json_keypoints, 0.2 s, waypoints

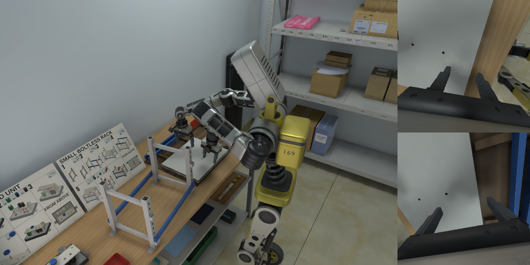R 569 -181 888, -9 2 -100, 98 -18 -9, 104. L 370 -97 887, 14 -2 -99, -98 17 -14, 60. Base. Camera -140 1116 1943, 36 -75 -55, -91 -41 -3
{"right": {"points": [579.9, -182.7, 1007.1, 508.4, -169.8, 893.3, 629.7, -191.6, 881.9]}, "left": {"points": [354.1, -94.1, 1005.8, 331.5, -90.0, 881.5, 409.1, -103.8, 892.4]}, "base": [0.0, 0.0, 0.000]}

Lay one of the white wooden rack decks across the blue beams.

{"right": {"points": [575.9, -182.7, 982.3, 504.2, -169.9, 868.6, 625.6, -191.6, 857.1]}, "left": {"points": [357.0, -93.8, 980.5, 334.3, -89.6, 856.2, 411.8, -103.4, 867.0]}}
